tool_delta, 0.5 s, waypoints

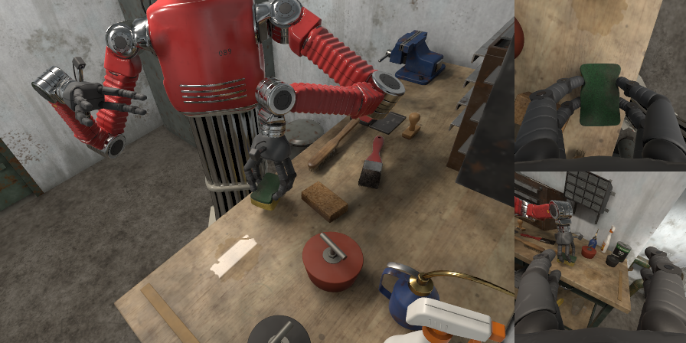R -372 387 668, 85 7 -52, -46 -39 -80, 126, tips 18 -74 147, 18 74 147, -18 74 147, -18 -74 147. L -44 617 600, -16 95 -27, -85 0 52, 47, tips 18 31 147, 18 -32 147, -18 -33 147, -18 33 147. Camera 685, -8 68 73, 99 12 0

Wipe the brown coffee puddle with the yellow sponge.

R500500500500500500500 L461494526498499506484t500498500i500505500m500505499r500495499
